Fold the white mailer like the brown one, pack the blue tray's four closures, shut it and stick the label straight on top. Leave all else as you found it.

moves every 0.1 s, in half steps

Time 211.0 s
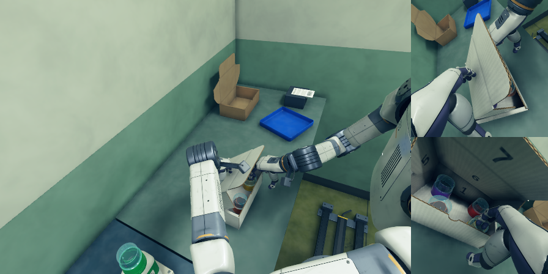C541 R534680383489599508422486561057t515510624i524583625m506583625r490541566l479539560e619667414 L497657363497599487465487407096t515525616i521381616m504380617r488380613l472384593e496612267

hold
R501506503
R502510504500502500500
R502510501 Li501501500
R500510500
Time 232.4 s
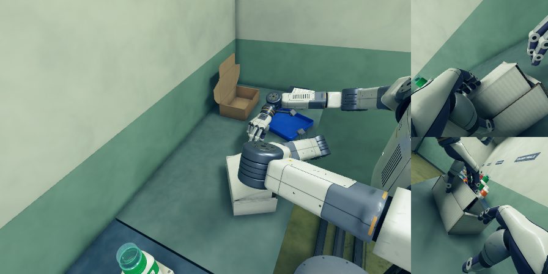C541 R539680436468585459449447432090t515494624i524599625m506599625r490541566l479539559e637639447 L533674392457590504590543491077t514499625i521406625m504407625r487412621l472411609e520607338

R518516479
R505508482
hold
hold
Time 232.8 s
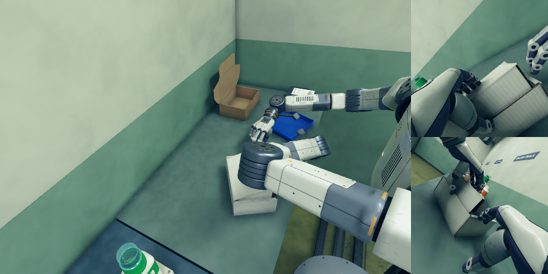C541 R541682433467585458448447433090t515494624i524599625m506599625r490541566l479539559e641639446 L533674392457590505590543491077t514499625i521407625m504407625r487412621l472411609e520607338

hold
L501494498498500485500t501502500i500501500m500499500r500499500l500499500e483506482
L502488497497500472500t501505500i500497500m500496500r500495501l500494498e467516462
L504486498497500467500t500509500i500492500m500491501r500487500l500492497e467528455
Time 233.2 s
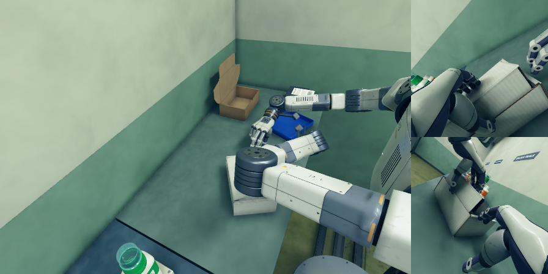C541 R541682433468585458448447433090t515494624i524599625m506599625r491541566l479539559e641640446 L534672391469595503595531490084t515503625i521404625m504404625r487408622l472408608e517609335

L506490499498500470500t500509499i500491499m500490500l501492496e477532462
L509496501499500476500i500494499m500493500r500490499l500492496e483530468
L510502499498500480500r500494500l499493496e491528477
L507504500500500486500e495524482
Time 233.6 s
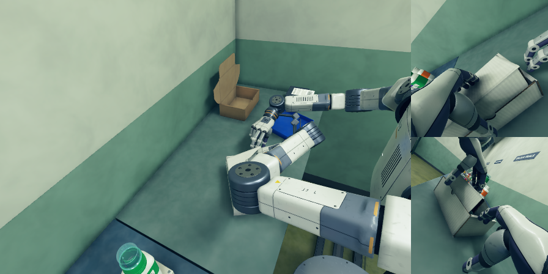C541 R541682433468585458448447433090t515494624i524599625m506599625r490541566l479539559e641640446 L536671391486599502598514490096t515510624i521394624m504394625r487395622l473401605e513615328

L504506500498502489500
L502506501500500493500i500502501e498514492
Lm500503501e500512496
Li500503501
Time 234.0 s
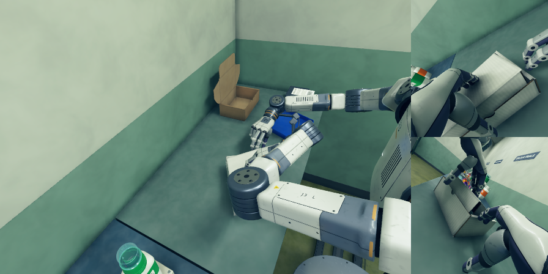C541 R541682433468585458448447433090t515494624i524599625m506599625r490541566l479539559e641640446 L537672391489599502599511490096t515510624i521395624m504394625r487395622l473400605e512618326

Lm500504501
hold
L504506500499502494500
L504508500498502492500i501503501m500504501e501518491
L504508500499500490500m500505501
